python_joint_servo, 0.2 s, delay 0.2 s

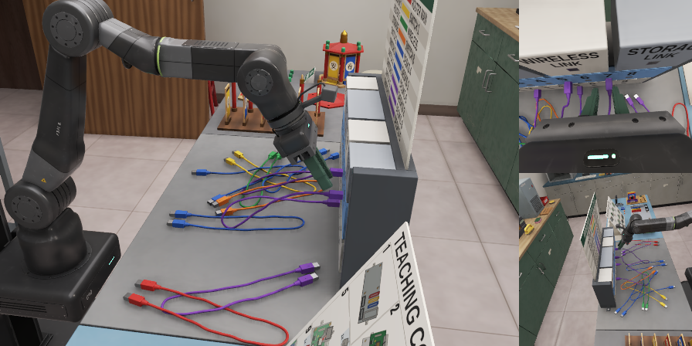R joints 2 30 61 1 57 -2, 711 -83 162, 53 0 -85, 0 -100 0, 25. Torso joints 253. Base. Camera 699 -855 591, -13 87 -48, 99 14 0
arm.servo_j([0.032, 0.529, 1.060, 0.021, 0.991, -0.038])
arm.gripper.move(0.025)
torso.move(0.253)
base.move(0.000, 0.000, 0.000)

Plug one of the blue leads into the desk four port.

arm.servo_j([-0.103, 0.471, 1.120, 0.019, 0.954, -0.040])
